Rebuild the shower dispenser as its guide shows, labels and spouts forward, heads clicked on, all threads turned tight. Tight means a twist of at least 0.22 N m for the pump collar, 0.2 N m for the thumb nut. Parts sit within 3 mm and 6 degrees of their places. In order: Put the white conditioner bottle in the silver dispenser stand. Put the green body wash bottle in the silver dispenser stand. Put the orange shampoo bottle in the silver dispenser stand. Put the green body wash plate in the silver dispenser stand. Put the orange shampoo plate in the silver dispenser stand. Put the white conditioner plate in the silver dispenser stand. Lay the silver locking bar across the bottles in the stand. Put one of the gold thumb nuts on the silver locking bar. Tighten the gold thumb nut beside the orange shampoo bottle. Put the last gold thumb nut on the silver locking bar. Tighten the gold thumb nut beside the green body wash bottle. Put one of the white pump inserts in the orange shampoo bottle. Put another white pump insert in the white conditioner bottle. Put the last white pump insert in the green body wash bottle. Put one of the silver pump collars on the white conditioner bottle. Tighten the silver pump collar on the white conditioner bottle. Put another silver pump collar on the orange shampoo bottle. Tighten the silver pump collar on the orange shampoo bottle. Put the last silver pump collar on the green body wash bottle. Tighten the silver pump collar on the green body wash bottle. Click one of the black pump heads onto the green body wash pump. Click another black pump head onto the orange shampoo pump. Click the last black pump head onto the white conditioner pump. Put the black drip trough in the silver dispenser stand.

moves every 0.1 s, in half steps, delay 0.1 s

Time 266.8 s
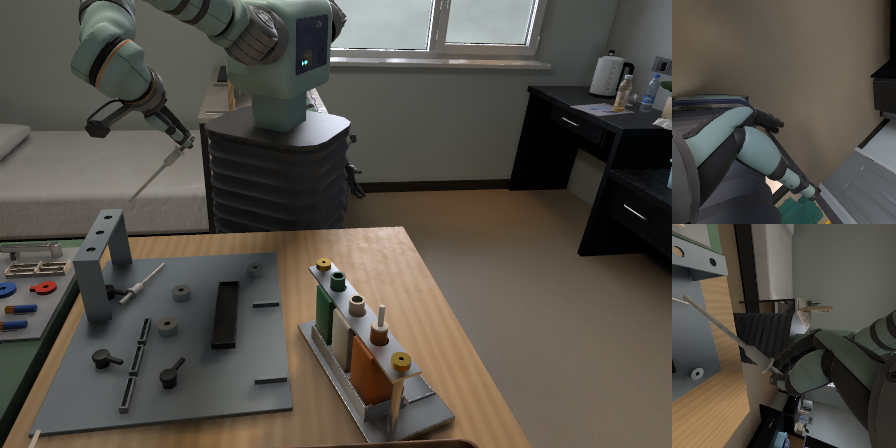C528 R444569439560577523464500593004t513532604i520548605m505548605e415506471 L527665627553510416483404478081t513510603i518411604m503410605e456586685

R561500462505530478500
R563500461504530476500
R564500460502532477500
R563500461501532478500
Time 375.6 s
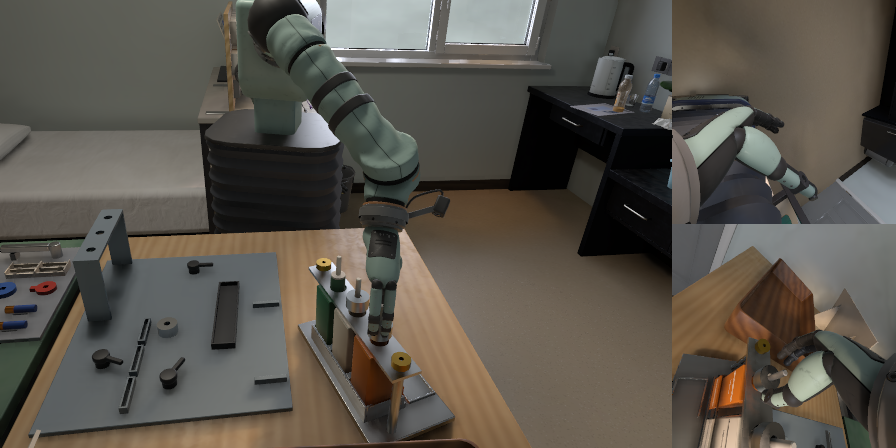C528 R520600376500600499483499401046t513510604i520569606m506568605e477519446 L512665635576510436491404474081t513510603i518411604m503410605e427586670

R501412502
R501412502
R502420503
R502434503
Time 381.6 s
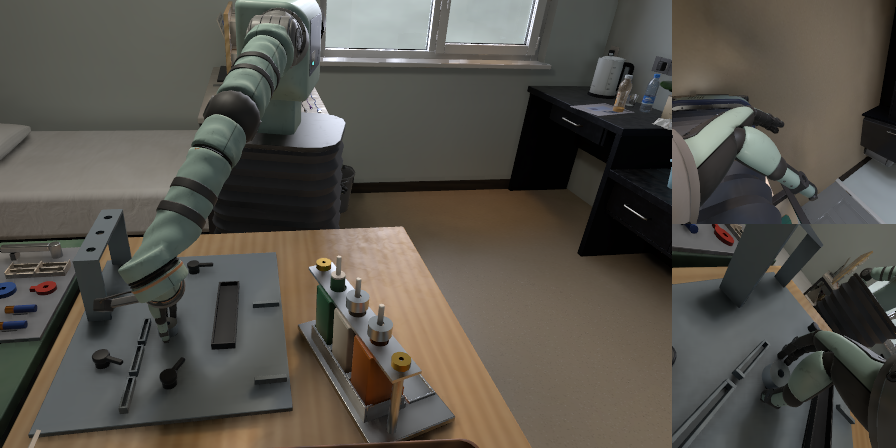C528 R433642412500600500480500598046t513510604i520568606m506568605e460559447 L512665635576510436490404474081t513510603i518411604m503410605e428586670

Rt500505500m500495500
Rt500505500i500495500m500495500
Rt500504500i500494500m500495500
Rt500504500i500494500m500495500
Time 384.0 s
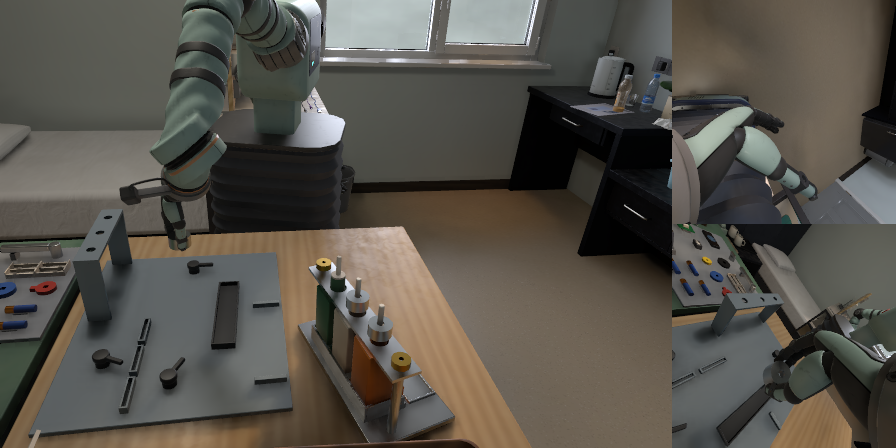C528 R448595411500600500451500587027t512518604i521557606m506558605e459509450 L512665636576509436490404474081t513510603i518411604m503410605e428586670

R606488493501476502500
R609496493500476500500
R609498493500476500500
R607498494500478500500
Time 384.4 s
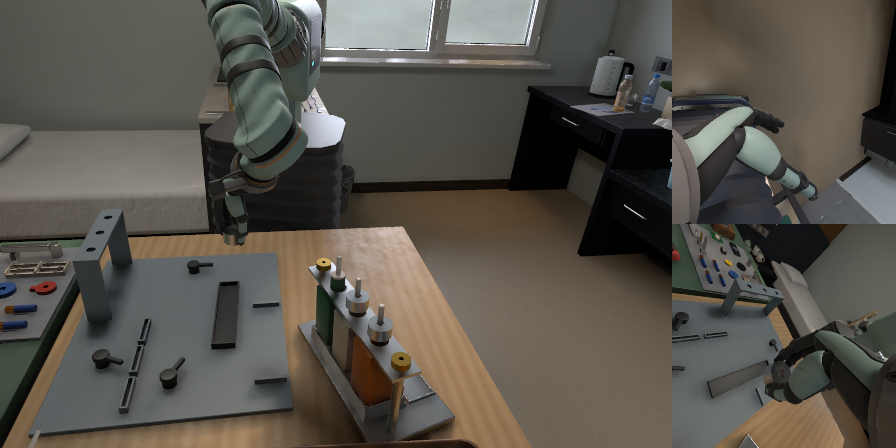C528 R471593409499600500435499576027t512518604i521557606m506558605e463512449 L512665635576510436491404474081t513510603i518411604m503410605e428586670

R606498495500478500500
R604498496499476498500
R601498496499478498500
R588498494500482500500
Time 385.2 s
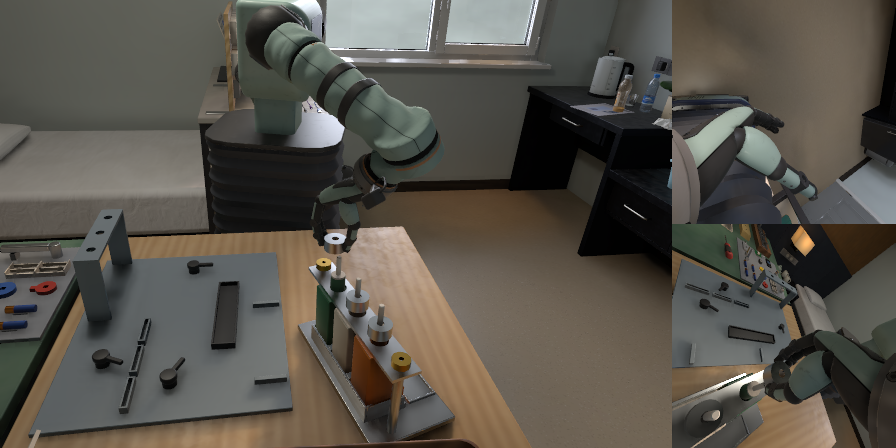C528 R505594407500600500418500557027t512518604i521557605m505558605e479527445 L513665635576510436491404474081t513510603i518411604m503410605e427586670

R506500501m500494498
R503498501
Rt501514497
hold
hold
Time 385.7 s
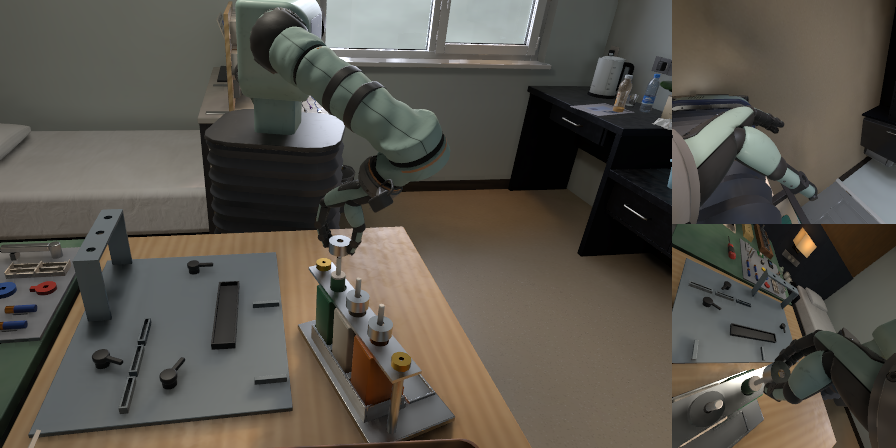C528 R506594407499600500417499556027t513518604i520557605m506558605e480528445 L512665635576510436491404474081t513510603i518411604m503410605e427586670

hold
R500502500497500499500
R502506499
R502508499
R501508502
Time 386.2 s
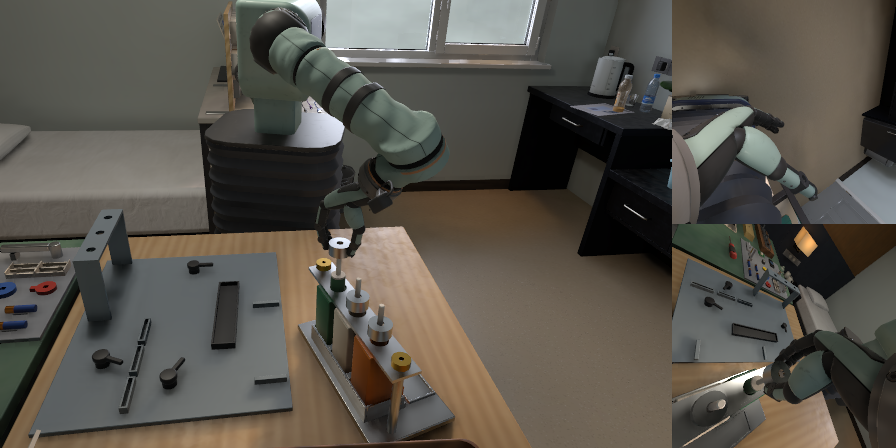C528 R506596406500600499417500556027t513518604i520557605m506558605e480529445 L512665635576510436491404474081t513510603i518411604m503410605e427586670

R502510503
R501514502
R501522502
R500528504
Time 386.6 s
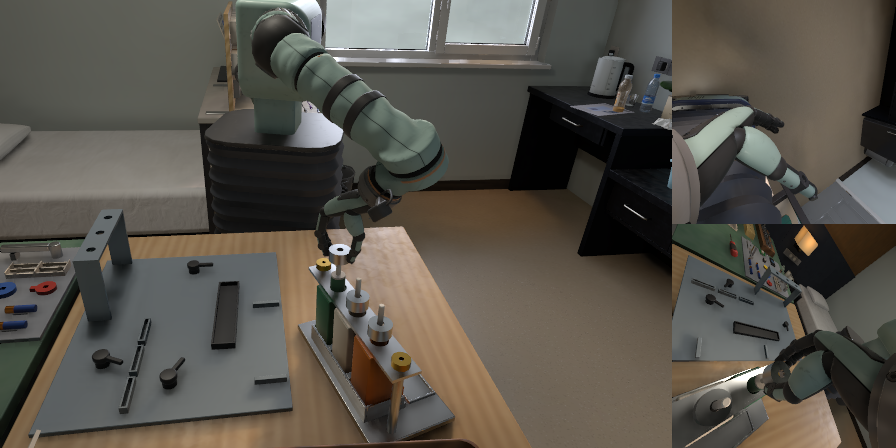C528 R506599406500600499417500556027t513518604i520557605m506558605e481531444 L512665635576510436491404474081t513510603i518411604m503410605e427586670

R499526503t500514497i500493498
R501520502
R501512502
R502508503
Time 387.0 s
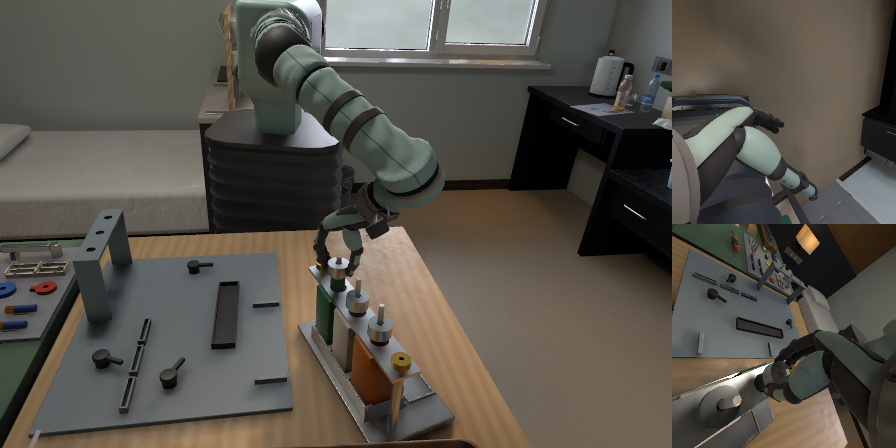C528 R505605406500600499417500556027t512518604i521557605m506558605e482534444 L512665635576510436491404474081t513510603i518411604m503410605e427586670

R502506503
R501504502
R501502502
R501500502
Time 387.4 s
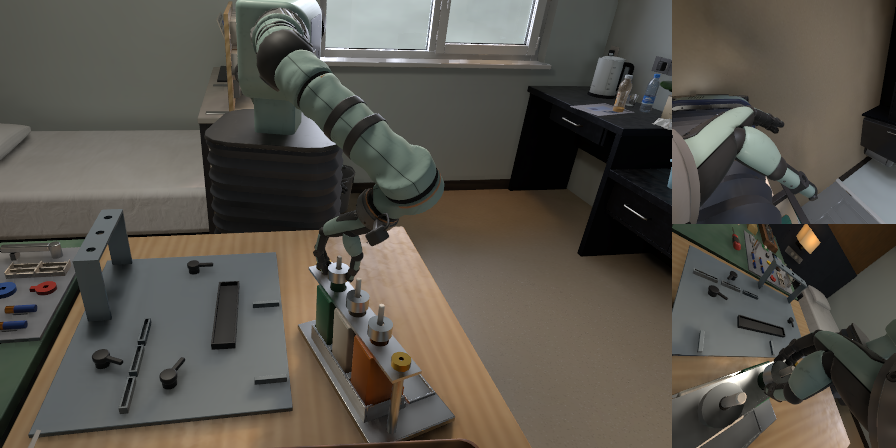C528 R506607406500600499417500556027t512518604i521557605m506558605e482535444 L512665635576510436491404474081t513510603i518411604m503410605e427586670

R501500502
hold
Rt502515497m499493498
Rt502517496i498492498
Rt502518495m499491497
Rt502519495i498491498m500491497
hold
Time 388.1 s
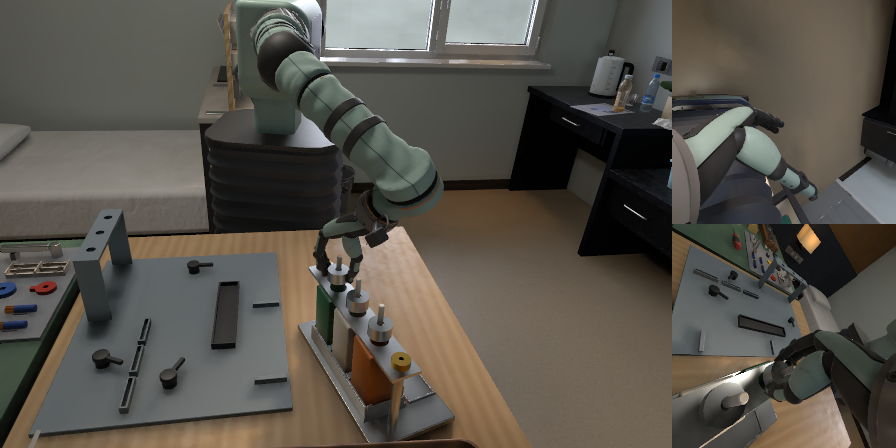C528 R505607406500600499417500556029t512517604i520558605m505559605e482535444 L512665635576510436491404474081t513510603i518411604m503410605e427586670

hold
Rt501510498i499495499m500495499
Rt500501500i500500499m499500500
Rt500499500i500501500m499501500
Rt500499500i500502500m500502500
Rt500498500i500502500m500502500
Rt500498500i500503500m500503500
Rt500496500i500504500m500504500
Rt500498500i500504500
Ri500503500
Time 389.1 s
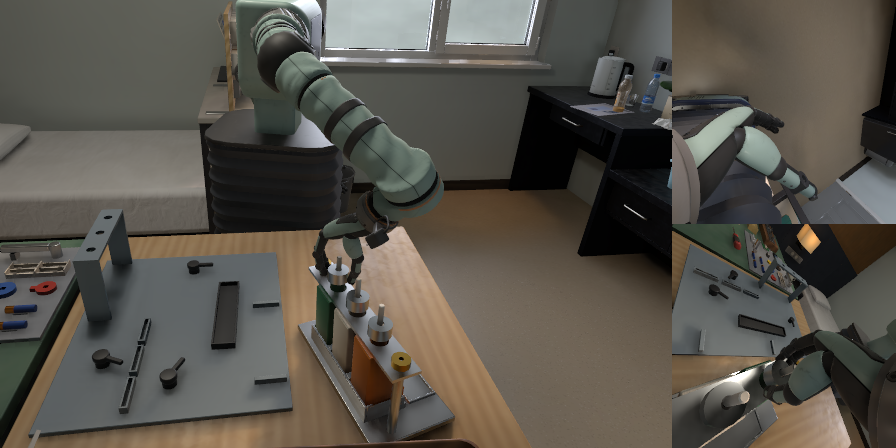C528 R506608406500600499417500556036t512514604i520562605m505563605e482535444 L512665635576510436491404474081t513510603i518411604m503410605e427586670

Rt501500500
Rt501501500
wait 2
R502500503
R514500522
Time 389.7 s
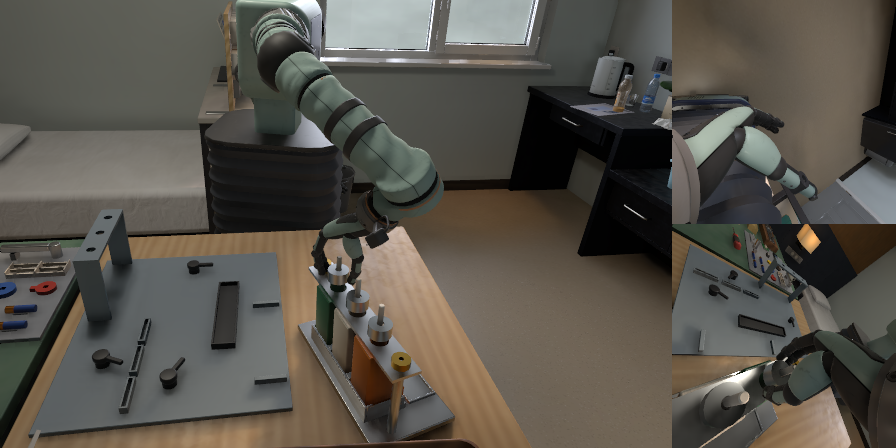C528 R506608406500600499417500556037t513514604i520564605m505564605e482535444 L512665635576510436491404474081t513510603i518411604m503410605e427586670

R533498550
R514496541
R464496499
R444498455
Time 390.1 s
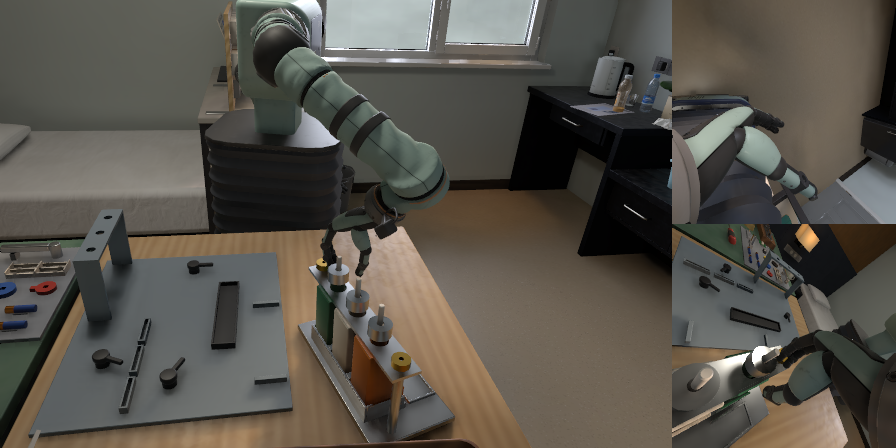C528 R506608412500600499417500556037t513514604i520564605m505564605e479532444 L513665636576510436491404474081t513510603i518411604m503410605e427586670

R460498421
R499498437t508505501
R550498493t504505500
R564498545t501502500
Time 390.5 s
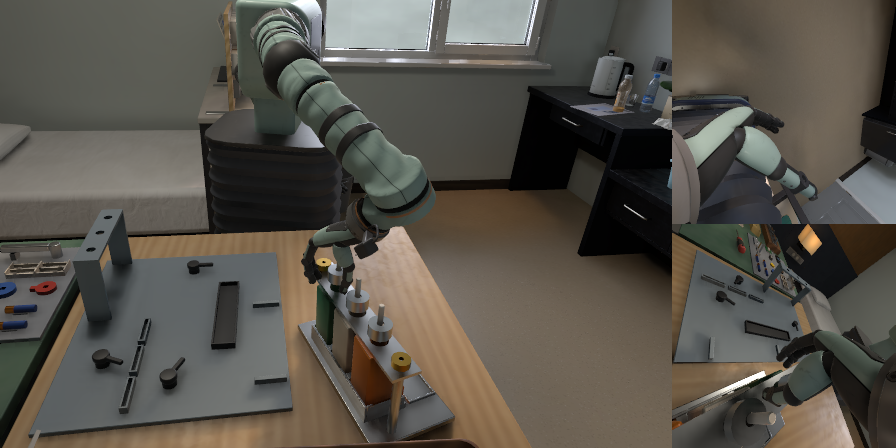C528 R506608401500600500417500556038t513514605i520564605m505565605e487539445 L512665635576510436490404474081t513510603i518411604m503410605e427586670

R545496583
R503494569
R454494512
R440498457
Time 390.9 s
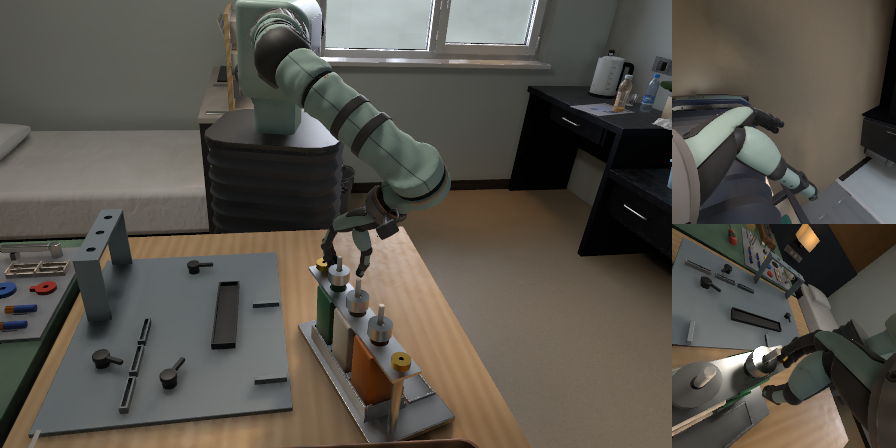C528 R506608412500600499417500556038t513514604i520565605m505565605e479533444 L513665636576510436491404475081t513510603i518411604m503410605e427586670

R460500421
R499498434t508505500
R549498491t505505500
R563498548t501501500
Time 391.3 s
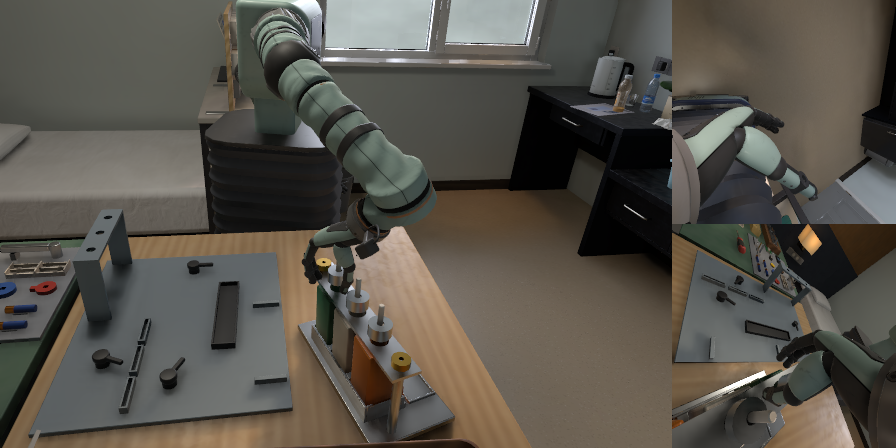C528 R506608401500600500417500556038t513514604i520564605m505565605e487540445 L512665635576510436490404474081t513510603i518411604m503410605e427586670

R543494584
R503494569m499493499
R455496514
R440498457m500499500
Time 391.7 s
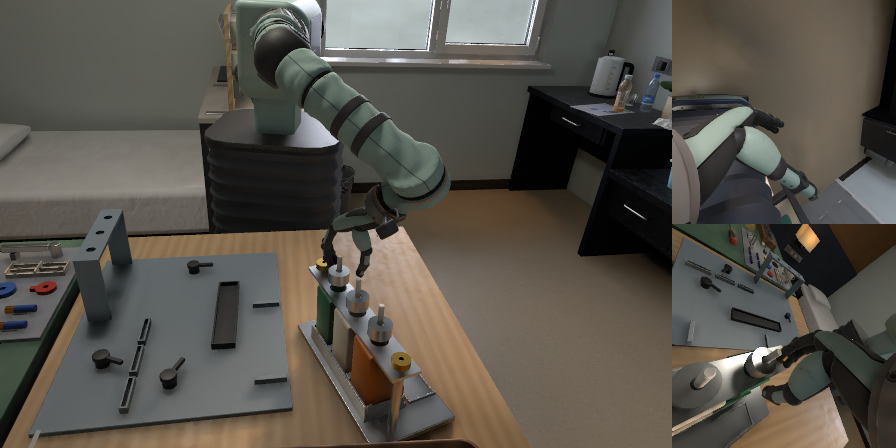C528 R506608412500600499417500556038t513514604i520565605m505564605e479533444 L513665636576510436491404475081t513510603i518411604m503410605e427586670

R461498418m500501500
R500498436m500501500
R548498494t504505500
R563498548t501502500
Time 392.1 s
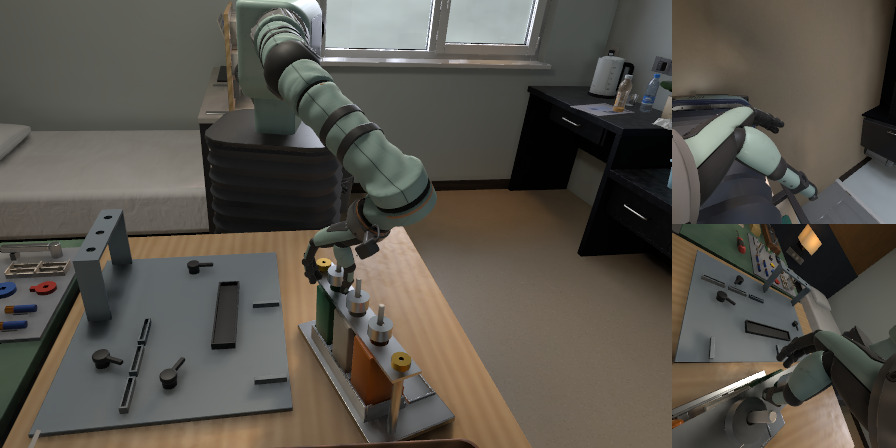C528 R506608401500600500417500556039t512513604i520564605m505565605e487539445 L512665635576510436490404474081t513510603i518411604m503410605e427586670

R543494584
R503494569m499493499
R454496512
R440498457m500499500
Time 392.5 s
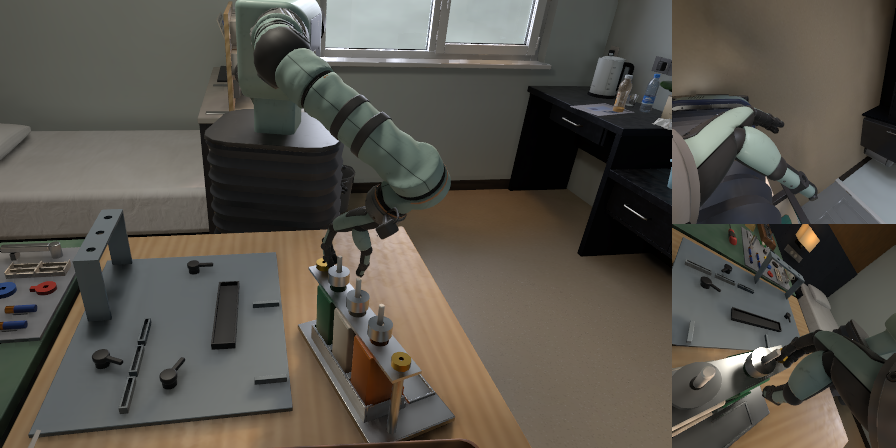C528 R506608412500600499417500556038t513514604i520565605m505564605e479533444 L513665636576510436491404475081t513510603i518411604m503410605e427586670

R462498420
R499498434t507505500
R548498494t505505500
R563498548t501501500
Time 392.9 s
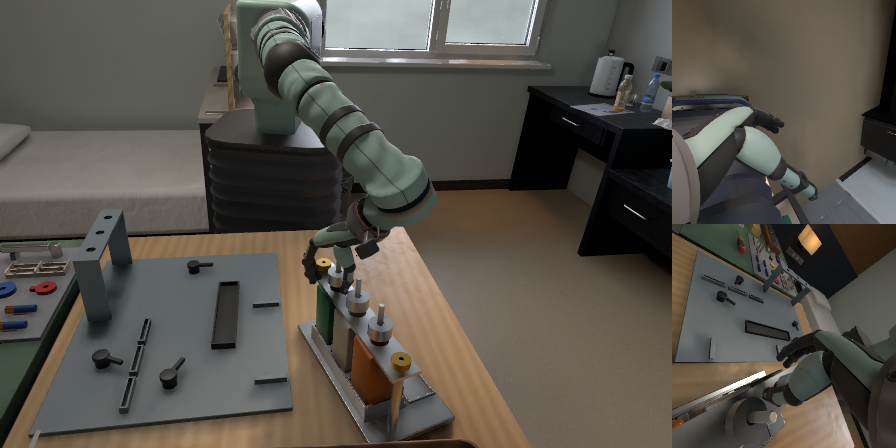C528 R506608401500600500417500556039t513514604i520564605m505565605e487539445 L512665635576510436490404474081t513510603i518411604m503410605e427586670

R542494582
R503494569m499493499
R454496512m500498500
R440498457
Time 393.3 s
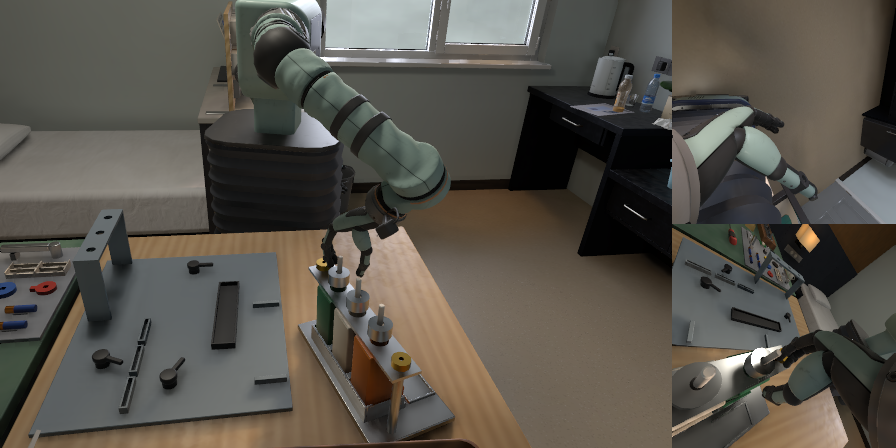C528 R506608412500600499417500556038t513514604i520565605m505564605e479533444 L513665636576510436491404475081t513510603i518411604m503410605e427586670

R462498420
R500498436t508506501
R548498494t505505500
R562498546t501502500
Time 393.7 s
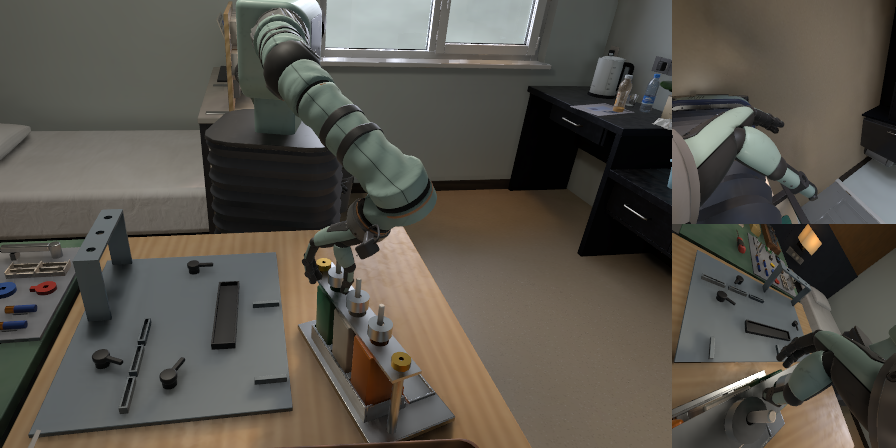C528 R506608401500600500417500556038t513514605i520564605m506565606e487539445 L512665635576510436490404474081t513510603i518411604m503410605e427586670

R542494582
R503494569
R454496512
R440498457
